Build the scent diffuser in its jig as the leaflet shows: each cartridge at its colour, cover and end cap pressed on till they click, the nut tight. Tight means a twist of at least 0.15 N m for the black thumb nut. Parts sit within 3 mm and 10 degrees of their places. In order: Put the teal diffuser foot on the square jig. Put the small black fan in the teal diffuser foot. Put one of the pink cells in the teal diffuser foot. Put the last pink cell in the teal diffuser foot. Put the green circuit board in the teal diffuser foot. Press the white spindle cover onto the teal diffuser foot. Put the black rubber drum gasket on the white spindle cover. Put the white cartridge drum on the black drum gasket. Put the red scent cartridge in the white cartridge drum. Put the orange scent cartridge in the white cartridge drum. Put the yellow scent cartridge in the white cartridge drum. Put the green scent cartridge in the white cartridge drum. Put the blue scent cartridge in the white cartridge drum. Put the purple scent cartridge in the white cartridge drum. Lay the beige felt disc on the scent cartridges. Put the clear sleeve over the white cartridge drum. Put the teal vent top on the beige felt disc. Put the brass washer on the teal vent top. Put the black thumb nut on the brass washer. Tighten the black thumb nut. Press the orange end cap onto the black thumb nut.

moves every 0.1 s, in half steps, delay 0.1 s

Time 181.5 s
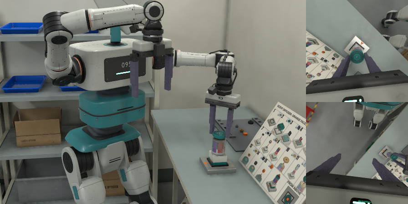C519 R500593544500600500577500563128e427540536 L569652591499600500415499553057e582591665

hold
L500502502
hold
L500502500
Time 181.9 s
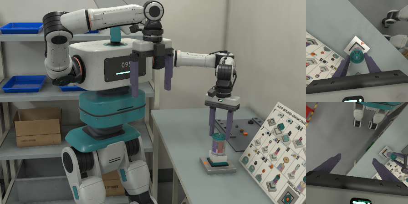C519 R500593544500600500577500563128e427540536 L569654591500600500415500553057e582592665

hold
hold
L500502500500500500510
L500502500500500500506
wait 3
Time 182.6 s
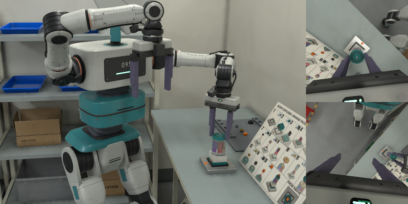C519 R500593544500600500577500563128e427540536 L569654591500600500415500553065e582592665

hold
hold
hold
L500482500
L502460502e502478500
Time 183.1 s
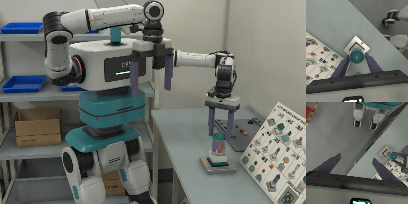C519 R500593544500600500577500563128e427540536 L569654591500600500415500553063e582591665

L505434509e501470508
L511422520500500500471e500468514
L526446548500498500500
L540484576500496500500
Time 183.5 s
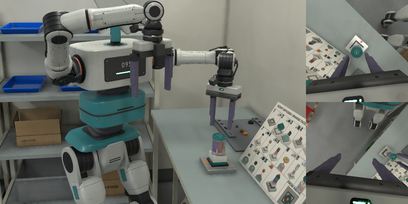C519 R500594544500600500577500563128e427540536 L570641594500600500415500553063e582586667

L551514598502494500500
L556530609502494500500
L557536611502494500500
L559536613502492500500
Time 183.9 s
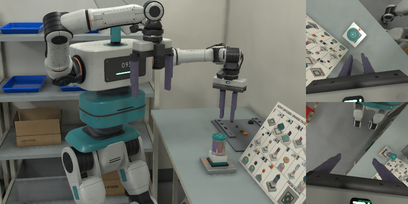C519 R500593544500600500577500563128e427540536 L581642614500600499413500550034e580588688

L559536613500492500500
L559536611500494500500
L559536611502494500500
L559536611502494500500
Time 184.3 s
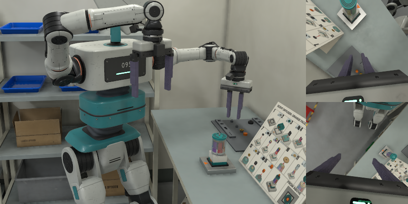C519 R500593544500600500577500563128e427540536 L595651642499600499410500544034e568589715

L557536611500494498500
L557538611500494498500
L556546607502494500500e469498536
L550556594502494500500e478504525
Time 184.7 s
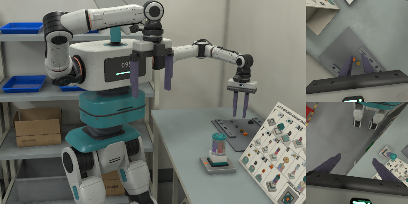C519 R500593544500600500577500563128e427540536 L607659667499600499408500540034e559587726

L534568563500496498500
L519574535500498498500
L508560515
L502538502
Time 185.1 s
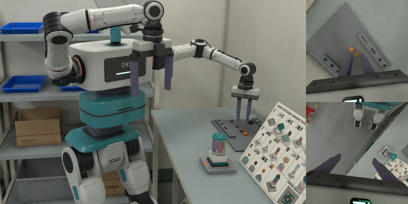C519 R500593544500600500577500563128e427540536 L614674680499600500407499538034e559588726

L500518498
L500506500
hold
hold
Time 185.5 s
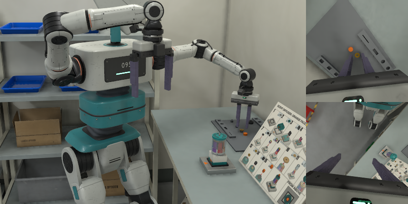C519 R500593544500600500577500563128e427540536 L614678680500600500407500538034e559588726

hold
L498506500
L498514500
L500518500
L500516500
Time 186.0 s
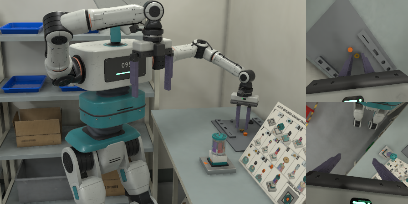C519 R500593544500600500577500563128e427540536 L614681680500600500407500538034e560588725

L500510498
hold
hold
L500500500500498500476
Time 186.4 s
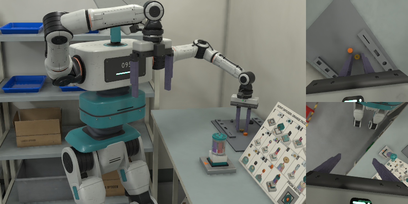C519 R500593544500600500577500563128e427540536 L614682680500600500407500538034e560588725

hold
hold
hold
hold
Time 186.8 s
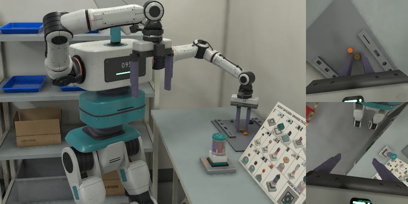C519 R500593544500600500577500563128e427540536 L614682680500600500407500537021e560588725

hold
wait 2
L500482500
L498462498
L492434485500502500500
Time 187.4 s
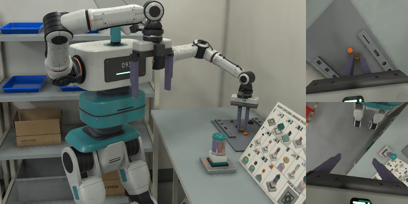C519 R500593544500600500577500563128e427540536 L614679679500600500407500537021e559588726

L482414467
L466420437502504500500
L452438409502506500500
L446452396500506502500
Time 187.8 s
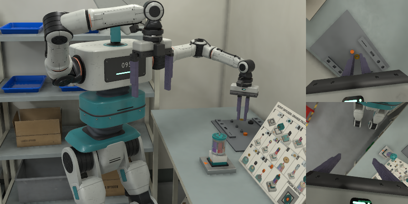C519 R500593544500600500577500563128e427540536 L608663669501600500408501539021e560587725

L444456391500506502500
L442458391500506502500
L442458391500506502500
Re500498500 L444458391498506502500e547498426
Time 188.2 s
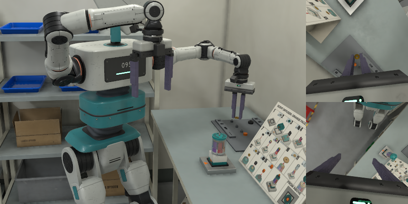C519 R500593544500600500577500563128e427540536 L598654648500600501410500543021e567589716

L444458391498506500500
L444458393500508500500
L444460393500508500500
L444458391498506500500
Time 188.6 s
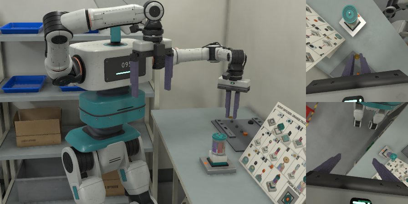C519 R500593544500600500577500563128e427540536 L585644624500600501412500548021e578588697

L444460393500506502500e519482392
L449472400500506502500e509478394
L455490413498504500500
L468522439498504500500
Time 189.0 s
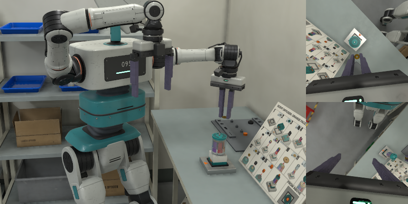C519 R500594544500600500578500563128e427540536 L573636598500600501415499552021e582584668

L483550465
L494554487
L498538498
L500520500
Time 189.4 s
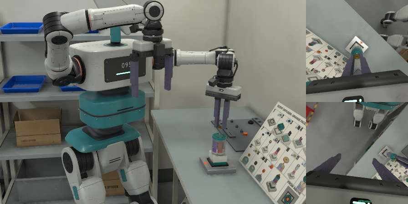C519 R500593544500600500577500563128e427540536 L569645591500600501415499553021e582588664

L500506500
hold
hold
hold
L500506500
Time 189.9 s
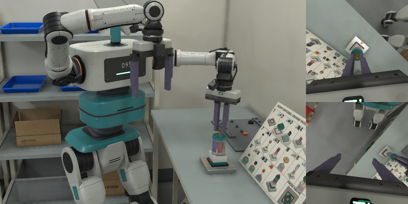C519 R500593544500600500577500563128e427540536 L569647591500600500415500553021e582588665

L500514500
L500518500
L500516500
L500514500
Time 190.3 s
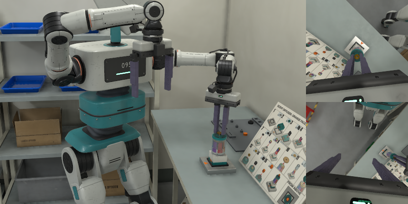C519 R500593544500600500577500563128e427540536 L569650591500600500415499553021e582589665

L500514500
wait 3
L500502500500500500510
L500502500500500500506
hold
hold
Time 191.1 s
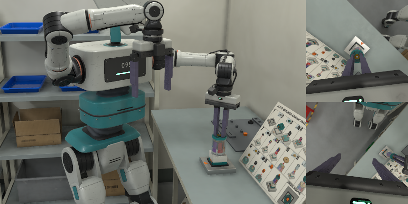C519 R500593544500600500577500563128e427540536 L569652591500600500415500553021e582590665

hold
hold
hold
hold
L500486500500500500500
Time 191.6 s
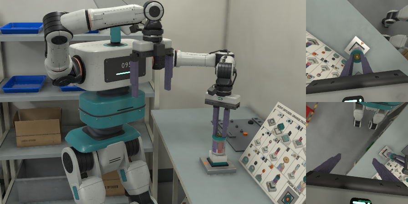C519 R500593544500600500577500563128e427540536 L569652591500600500415500553027e582590665

L502466502
L505440509500502500500
L513428522500504500513
L528448548500506500500
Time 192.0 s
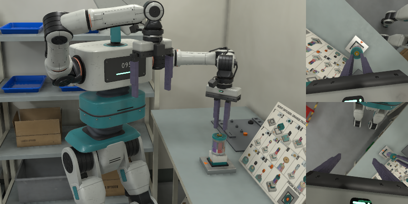C519 R500593544500600500577500563128e427540536 L570642593500600500416500554027e582588665

L542480576500510500500e500492577
L552506594500514500500e494502602
L557520603500516500500e486506605
L560526607502516500500
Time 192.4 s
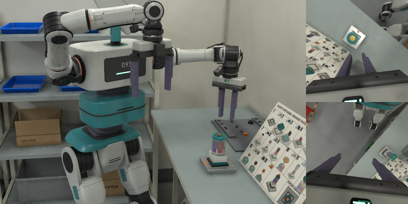C519 R500594544500600500577500563128e427540536 L579639610500600499421501561040e582586681

L560526607502516500500
L558526607502516500500
L558524607502516500500
L560524607502516500500
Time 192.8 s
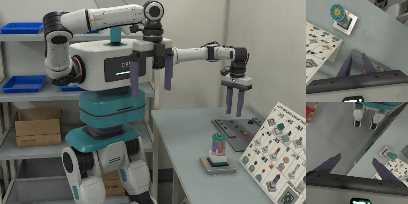C519 R500593544500600500577500563128e427540536 L592645634500600500429500570040e575588704

L560524607500516498500
L560526607500516498500
L558526607502516500500
L558526605502516500500
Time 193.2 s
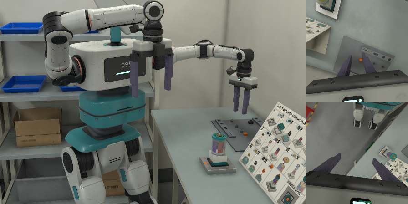C519 R500593544500600500577500563128e427540536 L605650658500600500438500579040e565588720

L560524605500516498500
L560524607500516498500e476502525
L558524607500516498500e485506518
L558524605500516498500
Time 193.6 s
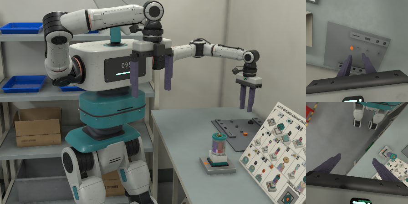C519 R500594544500600500578500563128e427540536 L618656682499600499448500586040e558587727

L558526605502514498500
L555538596502514498500
L549550583502514498500
L533562557502510498500
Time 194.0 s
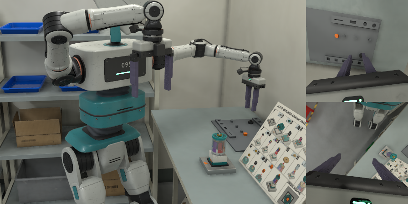C519 R500593544500600500577500563128e427540536 L631665707499600500459500591040e559588726

L518568529
L509556509
L504538501
L500518498
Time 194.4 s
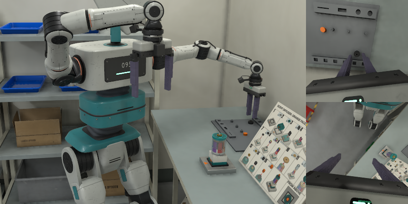C519 R500593544500600500577500563128e427540536 L633677711500600500461500592040e562589723

hold
hold
L500500500
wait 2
L498516500
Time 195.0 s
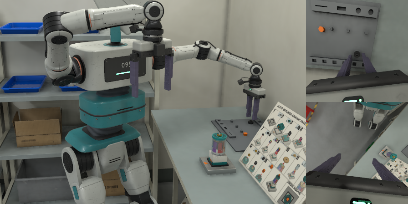C519 R500593544500600500577500563128e427540536 L633678711500600500461500592040e562589723

L498530500
L500532500
L502526500
L502514500
